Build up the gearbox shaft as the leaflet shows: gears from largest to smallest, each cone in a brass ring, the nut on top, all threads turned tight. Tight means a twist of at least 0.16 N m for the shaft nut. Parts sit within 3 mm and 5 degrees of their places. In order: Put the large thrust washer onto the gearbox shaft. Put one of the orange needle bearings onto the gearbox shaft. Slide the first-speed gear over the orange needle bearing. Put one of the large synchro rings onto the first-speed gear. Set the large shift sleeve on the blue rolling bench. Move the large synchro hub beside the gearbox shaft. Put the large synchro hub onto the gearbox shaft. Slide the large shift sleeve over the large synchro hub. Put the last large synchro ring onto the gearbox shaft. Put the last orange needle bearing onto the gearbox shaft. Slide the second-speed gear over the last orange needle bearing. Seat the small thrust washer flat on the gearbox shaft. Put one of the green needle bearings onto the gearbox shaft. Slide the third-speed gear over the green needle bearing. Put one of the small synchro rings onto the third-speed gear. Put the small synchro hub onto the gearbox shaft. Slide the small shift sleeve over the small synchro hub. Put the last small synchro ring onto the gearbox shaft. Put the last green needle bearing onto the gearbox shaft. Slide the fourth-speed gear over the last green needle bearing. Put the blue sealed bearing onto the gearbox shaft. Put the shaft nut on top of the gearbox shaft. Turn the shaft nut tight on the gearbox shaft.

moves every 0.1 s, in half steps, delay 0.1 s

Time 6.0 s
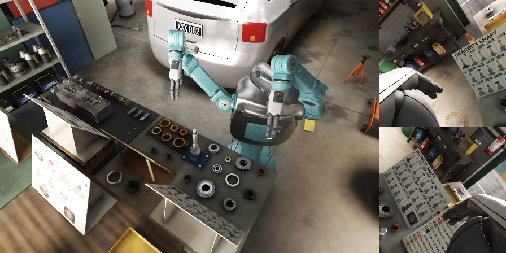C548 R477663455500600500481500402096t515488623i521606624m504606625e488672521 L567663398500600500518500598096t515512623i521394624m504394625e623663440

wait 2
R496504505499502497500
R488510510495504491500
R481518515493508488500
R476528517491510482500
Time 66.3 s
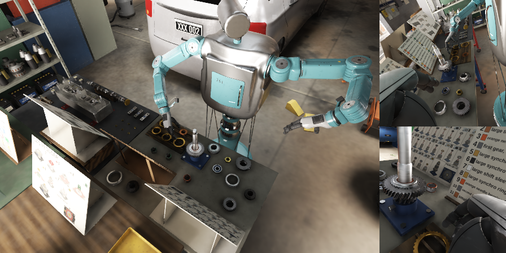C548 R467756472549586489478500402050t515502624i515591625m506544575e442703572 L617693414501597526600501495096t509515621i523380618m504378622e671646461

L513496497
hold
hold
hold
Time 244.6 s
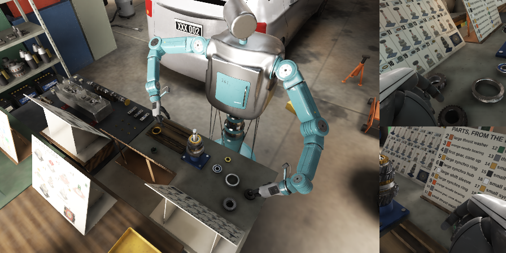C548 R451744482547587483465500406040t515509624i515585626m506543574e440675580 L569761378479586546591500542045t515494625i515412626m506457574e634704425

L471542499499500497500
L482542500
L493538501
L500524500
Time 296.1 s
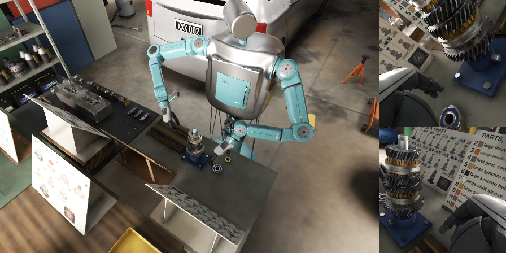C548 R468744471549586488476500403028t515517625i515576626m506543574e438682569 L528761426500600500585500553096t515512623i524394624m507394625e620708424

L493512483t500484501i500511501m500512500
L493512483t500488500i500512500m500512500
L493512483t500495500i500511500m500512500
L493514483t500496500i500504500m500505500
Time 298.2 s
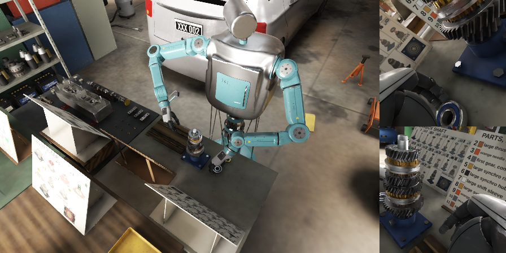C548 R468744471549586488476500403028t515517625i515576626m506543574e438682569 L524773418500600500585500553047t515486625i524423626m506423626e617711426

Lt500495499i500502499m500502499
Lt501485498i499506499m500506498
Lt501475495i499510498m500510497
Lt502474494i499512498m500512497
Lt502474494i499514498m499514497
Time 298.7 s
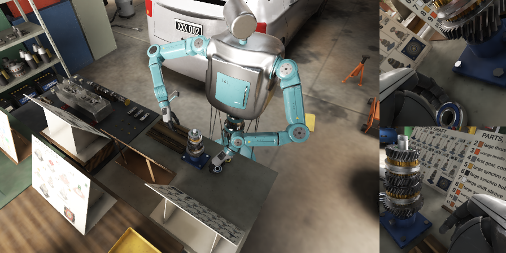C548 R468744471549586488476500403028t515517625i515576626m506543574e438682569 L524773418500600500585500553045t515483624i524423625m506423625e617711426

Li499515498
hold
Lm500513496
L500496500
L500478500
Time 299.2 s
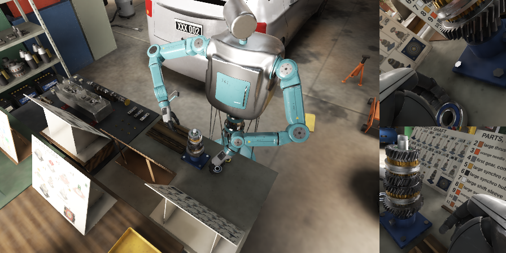C548 R468744471549586488476500403028t515517625i515576626m506543574e438682569 L524773418500600500585500553044t516483624i525424626m506424625e617711426

L498456499
L497438501e499476479
L496426503e498472477
L491410505500498500500e490470475
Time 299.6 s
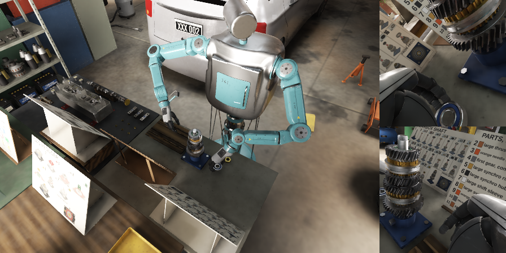C548 R468744471549586488476500403028t515517625i515576626m506543574e438682569 L524765418500600500585500553044t516483624i525424626m506424625e617708424

L487396509
L486388511
L486388511501498498500
L480390514
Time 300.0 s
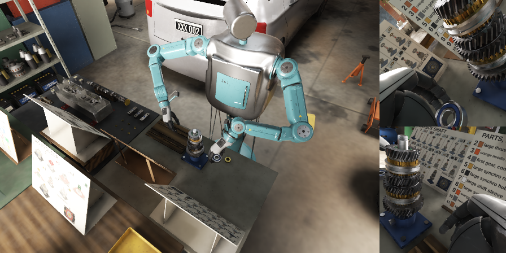C548 R468744471549586488476500403028t515517625i515576626m506543574e438682569 L522745419499600500584501554044t516483624i525424626m506424625e615702419

L471392519500498500500
L458400526500498500500e427462482
L449408535e412460488
L436418544500498500500e401462498
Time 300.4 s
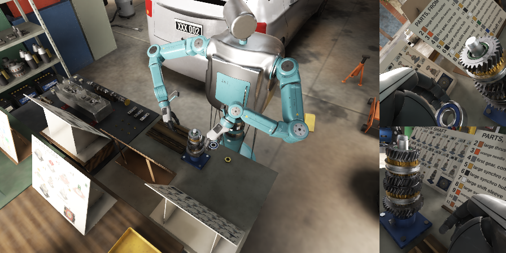C548 R468744471549586488476500403028t515517625i515576626m506543574e438682569 L516723423500600500583500556044t516483624i525424626m506424625e604695414

L431428549500498500500
L432444547
L439462543500498500500
L449490535e443476517
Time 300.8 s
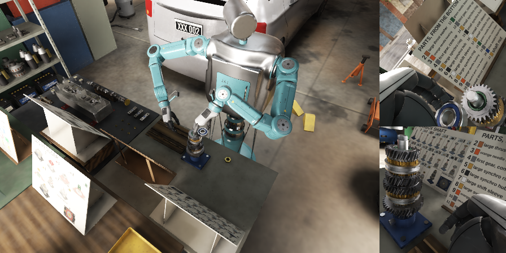C548 R468744471549586488476500403028t515517625i515576626m506543574e438682569 L502708432500600500582500557044t516483624i525424626m506424625e583688415

L462510528e467476508
L480512514e486484502
L493504505
hold
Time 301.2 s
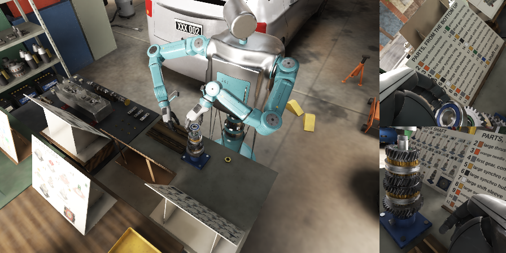C548 R468744471549586488476500403028t515517625i515576626m506543574e438682569 L494708438500600500582500557044t516483624i525424626m506424625e575683418

hold
hold
L502508501
L502516501
L502520501
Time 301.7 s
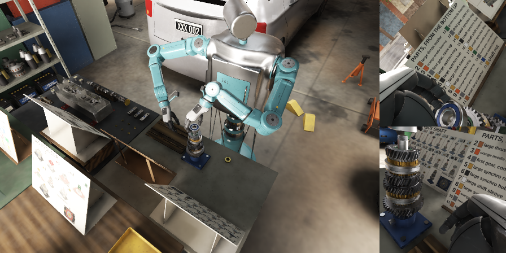C548 R468744471549586488476500403028t515517625i515576626m506543574e438682569 L494709438500600500582500557044t516483624i525424626m506424625e575684418

L500518500
L499522502
L500528500
L500526500t502473493i497514497m501512496
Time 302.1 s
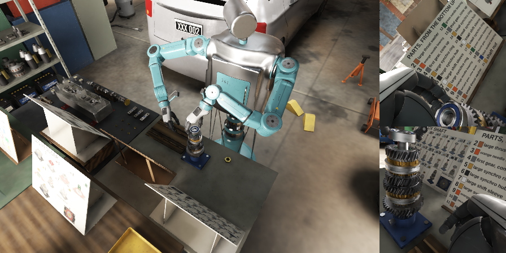C548 R468744471549586488476500403028t515517625i515576626m506543574e438682569 L494714438500600500582500557044t516483624i525424626m506424625e576687418

L500518500
hold
L500502500
hold
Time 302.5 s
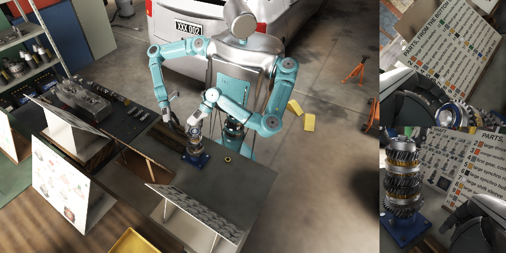C548 R468744471549586488476500403028t515517625i515576626m506543574e438682569 L494717438500600500582500557046t516485625i524423626m506424625e577688418

hold
L500502500t501486498i499507499m500506499
L500500500t500500501i500500501m500501500
Lt500501500i500499500m500499500
Lt500501500i500499500m500498500
Lt500501499i500498499
Lt500502500i500497500m500497500
Lt500507500i500493500m500493500
Lt500505500
hold
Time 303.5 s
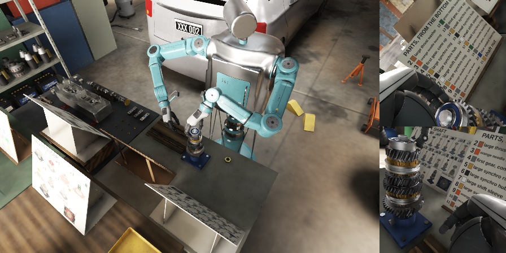C548 R468744471549586488476500403028t515517625i515576626m506543574e438682569 L494717438500600500582500557058t516490624i524417626m507417625e577688418

Lm500499500
hold
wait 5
L500474500
L505450498500502500500
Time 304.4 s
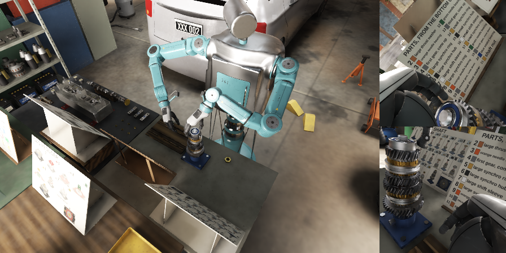C548 R468744471549586488476500403028t515517625i515576626m506543574e438682569 L494716438500600500582500557061t516492624i524415626m507415625e577688418

L528452489500510500500
L555478474500520500500
L578506463500530500500
L592528458501534498500
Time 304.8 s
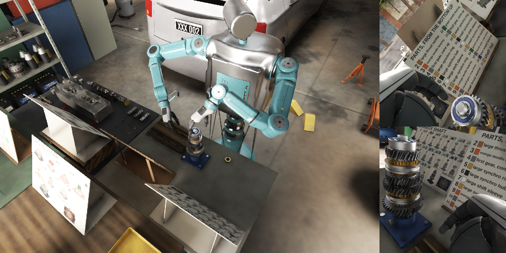C548 R468744471549586488476500403028t515517625i515576626m506543574e438682569 L502709435500600500587501549061t516492624i524415626m507415625e582685415

L594544464501536498500e634512481
L591552469500538500500e633508492
L585564482500538500500e624510505
L578574491501538498500
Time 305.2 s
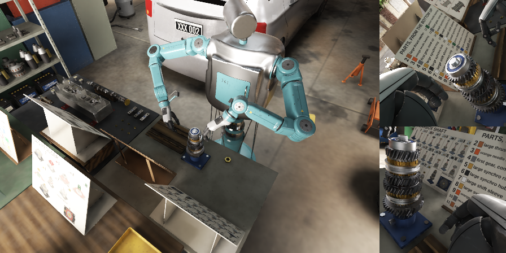C548 R468744471549586488476500403028t515517625i515576626m506543574e438682569 L523720428500600499598500521061t516492624i524415626m507415625e615688412

L567584504501538498500
L561592512500536500500
L556596518500536500500
L555596520500536500500
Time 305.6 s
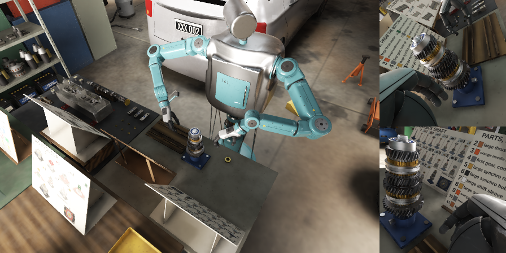C548 R468744471549586488476500403028t515517625i515576626m506543574e438682569 L535736429500600500600500498061t516492624i524415626m507415625e629690416

L555594520501536498500
L553592519500534500500
L544576515500528500500
L532558511500522500500
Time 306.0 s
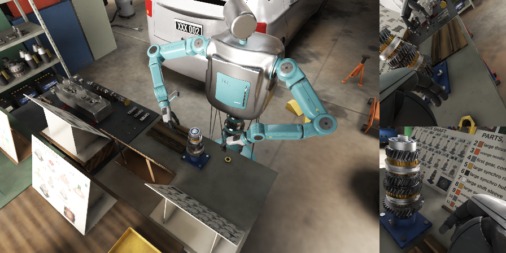C548 R468744471549586488476500403028t515517625i515576626m506543574e438682569 L546755434500600500596500473061t516492624i524415626m507415625e638693420

L517532506
L507512504500504500500
L502500501
hold
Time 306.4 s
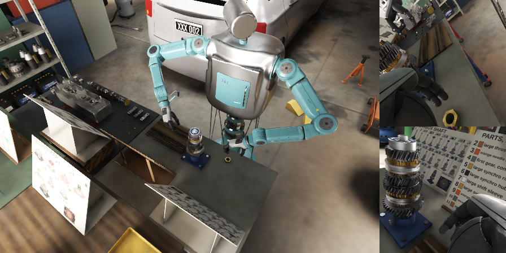C548 R468744471549586488476500403028t515517625i515576626m506543574e438682569 L549761435500600500594500466061t516492624i524415626m507415625e640694422

hold
L490504497500512500500t500494500i500504500m500505500
L484512497500522500500
L478516494501528498500i500504500m500504500
L476518495501532498500t500497500i500501500
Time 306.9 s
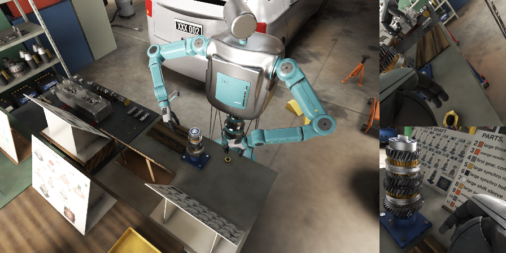C548 R468744471549586488476500403028t515517625i515576626m506543574e438682569 L547762434500600500590500457053t516487624i524418626m507419625e635695420

L476518495500534500500t500490499i500505499m500505499
L476518495500534500500t500498500i500502500m500502500
L480522495500528500500t499502500m500499500
L484526497500522500500i500499500
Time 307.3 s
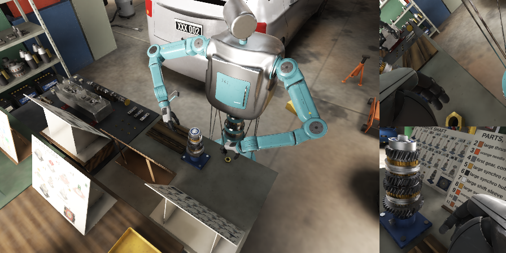C548 R468744471549587488476500403028t515517625i515576626m506543574e438682569 L542766433500600500577500436044t516482624i524422625m507423625e625698419

L490532497500512500500
L496534498e484510501
L500524500t500501500
hold
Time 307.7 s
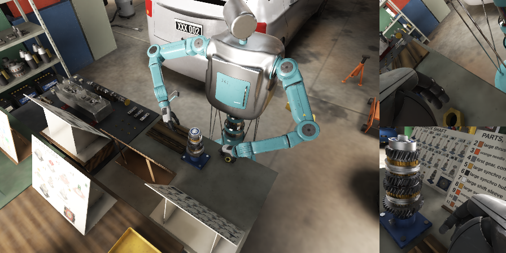C548 R468744471549586488476500403028t515517625i515576626m506543574e438682569 L540772433500600501572500431049t515485624i524421625m507421625e622700419

hold
hold
Lt500495500i500505500m500505500
hold
Lt500495500i500505500m500505500
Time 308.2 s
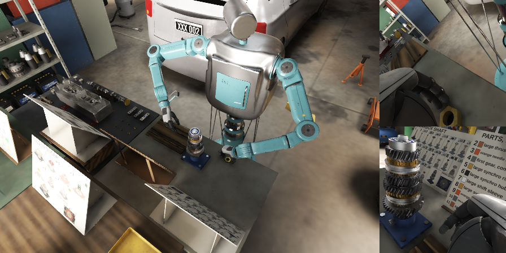C548 R468744471549586488476500403028t515517625i515576626m506543574e438682569 L540773433500600500572500431048t515485624i524422625m507422625e622700419

L500498500t500496500i500505500m500505500
Lt500497500i500505500m500505500
Lt500497500i500505500m500505500
Lt500496500i500505500m500505500
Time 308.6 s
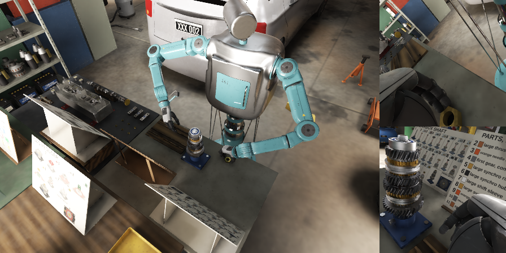C548 R468744471549586488476500403028t515517625i515576626m506543574e438682569 L540773433500600500572500431035t515479624i524429625m506429625e622700419

Lt500496500i500505500m500505500
Lt500501500i500502500m500505500
Lt500497499m500501499
Lt501489498i499503499m500502498
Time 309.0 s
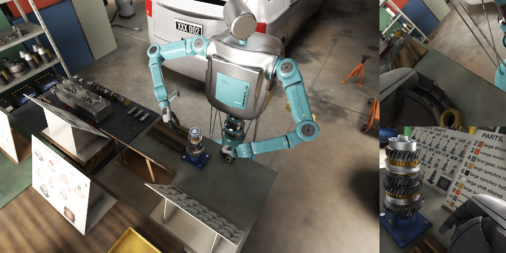C548 R468744471549586488476500403028t515517625i515576626m506543574e438682569 L540773433500600500572500431030t515479624i524433626m507434626e622700419

Lt501483496i499506498m500505497
Li499507498
Lt501485497i499508498m499508498
hold
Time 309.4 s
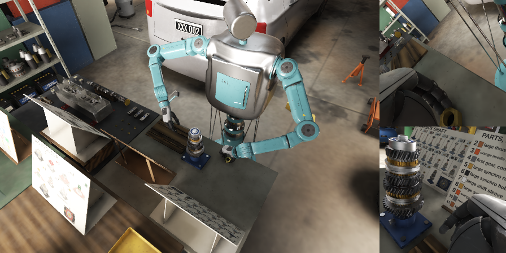C548 R468744471549586488476500403028t515517625i515576626m506543574e438682569 L540773433500600500572500431027t515475624i524433625m507433625e622700419

hold
hold
L500480500
L500458500
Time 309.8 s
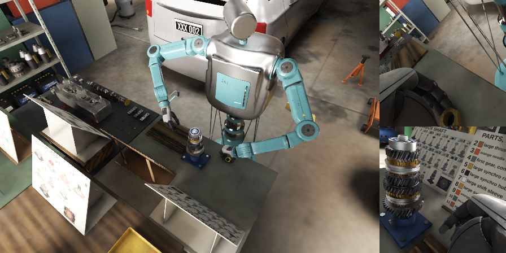C548 R468744471549586488476500403028t515517625i515576626m506543574e438682569 L540773433500600500572500431027t515476624i524433625m506434625e622700419

L496448500500496500500
L493450501500488500500
L488452501500476500500
L484452501500468500500
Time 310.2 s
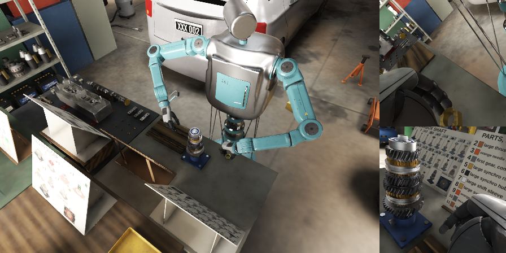C548 R468744471549586488476500403028t515517625i515576626m506543574e438682569 L540764433500600500575500434027t515476624i524433625m506434625e624697417

L479452503500464500500
L479452503500462500500
L479452501502462501500
L479452501500462500500
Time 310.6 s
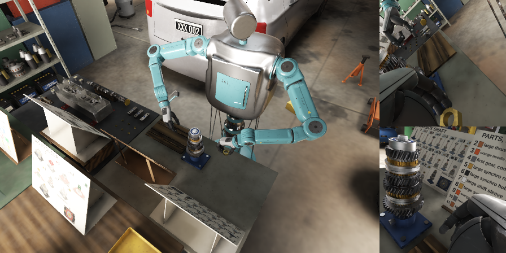C548 R468744471549586488476500403028t515517625i515576626m506543574e438682569 L536754433500600500589500454027t515476624i524433625m506434625e626694416

L479452503500462500500
L478452505500462500500
L480452504500462500500
L480452504500462500500
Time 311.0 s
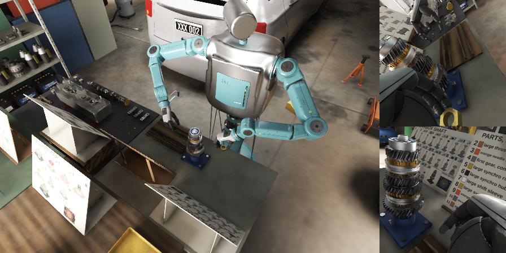C548 R468744471549586488476500403028t515517625i515576626m506543574e438682569 L531743434500600500599500483027t515476624i524433625m506434625e625693415

L479452503500462500500e477494493
L479452503500464500500
L479450501500462500500
L479452503500462500500
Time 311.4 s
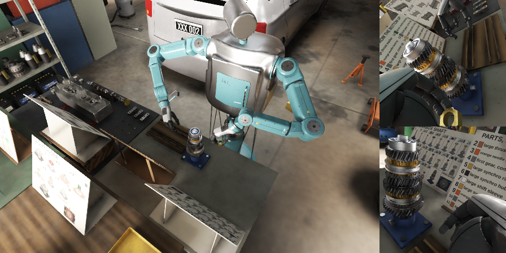C548 R468744471549586488476500403028t515517625i515576626m506543574e438682569 L527734434500600500600500507027t515476624i524433625m506434625e621692414

L477452502500462500500
L477454502500462500500
L476456504500462500500
L471458504500464500500
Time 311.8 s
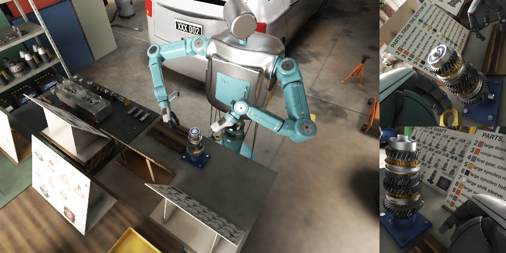C548 R468744471549586488476500403028t515517625i515576626m506543574e438682569 L522723434500600500593500537027t515476624i524433625m506434625e608692413

L469460505500464500500
L464464505500462500500
L462466504498462499500
L460468505498462499500
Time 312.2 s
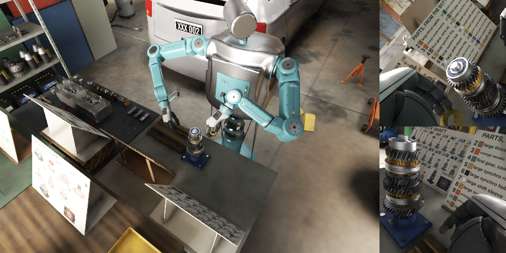C548 R468744471549587488476500403028t515517625i515576626m506543574e438682569 L516716435500600501582500558027t515476624i524433625m506434625e596691414

L460470505500464500500e424468509
L457472506500464500500e427454509
L455472505500462500500e429450512
L455476505500464500500e433452518
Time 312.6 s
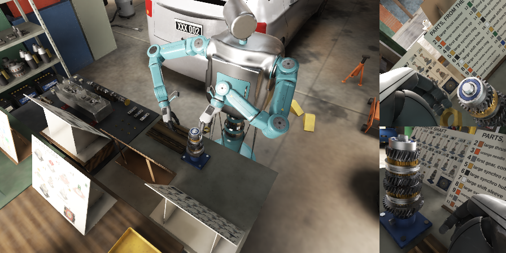C548 R468744471549586488476500403028t515517625i515576626m506543574e438682569 L507709436500600501561500579027t515476624i524433625m506434625e577683416

L459484507498470499500e442456518
L462494506497476501500e454460516
L462506506e467466513
L462514504500496500500e478474509
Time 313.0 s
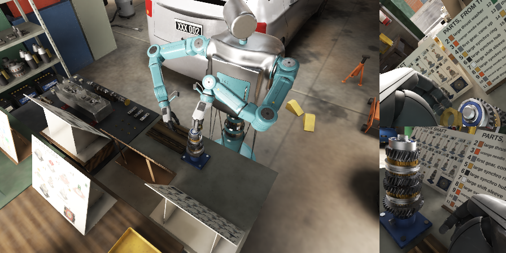C548 R468744471549586488476500403028t515517625i515576626m506543574e438682569 L499706437500600500544500590027t515476624i524433625m506434625e568676419

L477512502e486484506
hold
hold
hold
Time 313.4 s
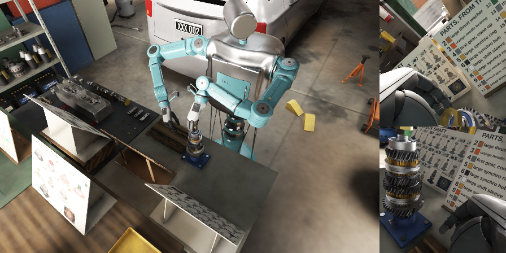C548 R468744471549586488476500403028t515517625i515576626m506543574e438682569 L494708437501600500543500590027t515476624i524433625m506434625e565672421

L501508503
L501516503e504496497
L501518503e504490495
L500514500e502488496
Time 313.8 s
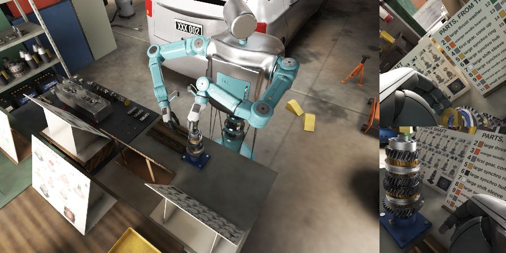C548 R468744471549586488476500403028t515517625i515576626m506543574e438682569 L494710438501600500543500590027t515476624i524433625m506434625e565672420

L500508500
hold
hold
L500502500502540501500e531486477
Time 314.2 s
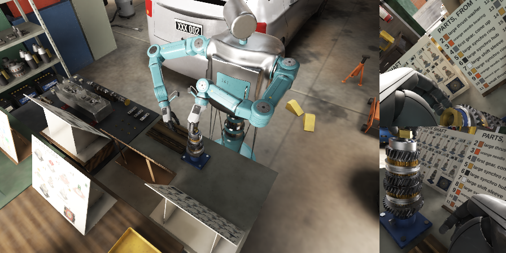C548 R468744471549586488476500403028t515517625i515576626m506543574e438682569 L494711438500600500543500590027t515476624i524433625m506434625e565671420

L500502500502580501500
L500502500500600500500
L500502500500604500500e573496465
L500502500500604500500t499485496m500506498
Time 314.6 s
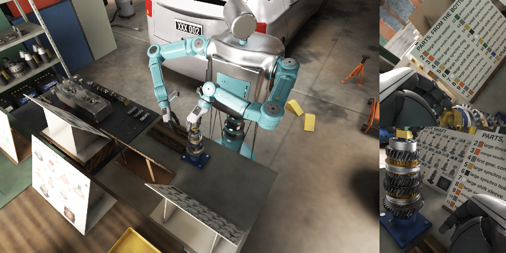C548 R468744471549586488476500403028t515517625i515576626m506543574e438682569 L494711438500600500578500563027t515476624i524433625m506434625e575669414

L500502500502596501500
L500500500502562501500
hold
hold
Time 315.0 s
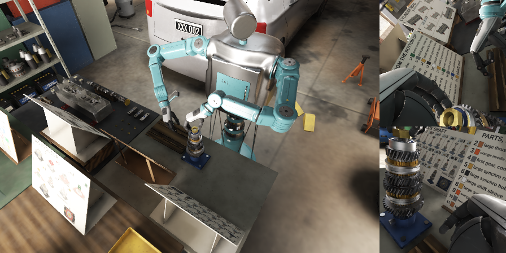C548 R468744471549586488476500403028t515517625i515576626m506543574e438682569 L494711438500600500600500505027t515475624i524433625m506434625e585668410

hold
Lt500492498i500504499m500503499
Lt501500500i500501500m500501500
Lt500501500i500499500m500499500
Lt500501500i500498500m500498500
L501502498t500501500i500497500m500498500
Lt500502500i500497500m500497500
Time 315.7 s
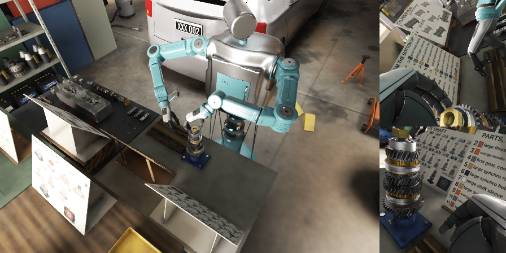C548 R468744471549586488476500403028t515517625i515576626m506543574e438682569 L494711438500600500600500504031t515478624i524432625m506432625e585669410

Lt500507500i500492500m500492500
Lt500506500m500492500
hold
Lt500501500
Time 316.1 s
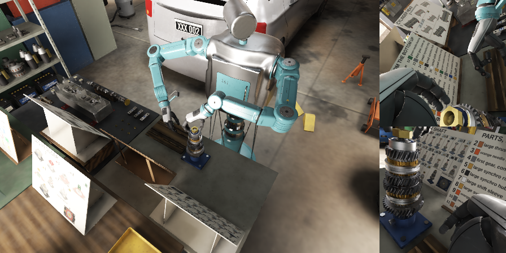C548 R468744471549586488476500403028t515517625i515576626m506543574e438682569 L494712438500600500600500504044t515483624i524424625m506424625e585669410

hold
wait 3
L487504500
L474508498
L477508489500498500500
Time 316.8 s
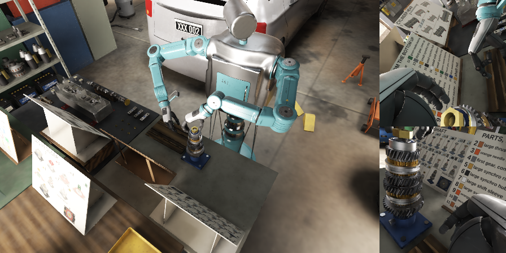C548 R468744471549586488476500403028t515517625i515576626m506543574e438682569 L492712438500600500600500503046t515484624i524423625m506423625e584669410

L482504478499494502500
L479500474499492502500t500494500
L471500481500492500500t499491500
L468500493500492500500t500490500
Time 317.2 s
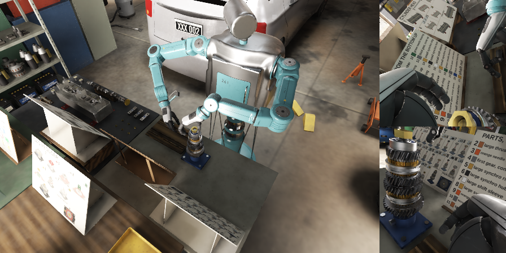C548 R468744471549587488476500403028t515517625i515576626m506543574e438682569 L489713434500600500600500508052t514491625i524423625m506423625e582669411

L468498506499492502500t502489499
L475498519499492502500t505490499
L482498527500492500500t507493500
L496500531500492500500t508498500e486494506
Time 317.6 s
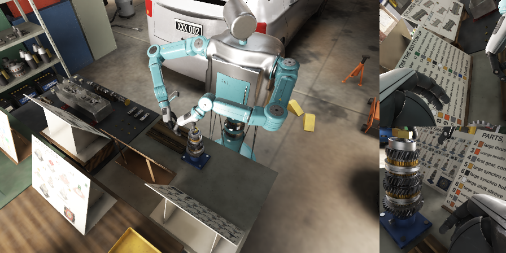C548 R468744471549586488476500403028t515517625i515576626m506543574e438682569 L483713434500600500599500513040t511478623i524423625m506423625e576669413

L506502532500492500500t507502501e496494503
L519502525500492500500t505506501
L528504516500492500500t503508501
L534504503500492500500t501510501
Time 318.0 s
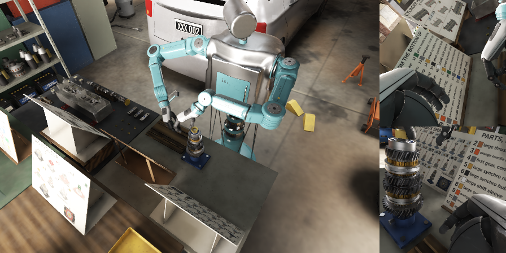C548 R467744471549586488476500403028t515517625i515576626m506543574e438682569 L484712440500600500598500518037t519475623i524423625m506423625e574668414

L533504492500492500500t498511501
L528504478500492500500t495510501
L521502470500492500500t493508501
L509502464500492500500t491505500
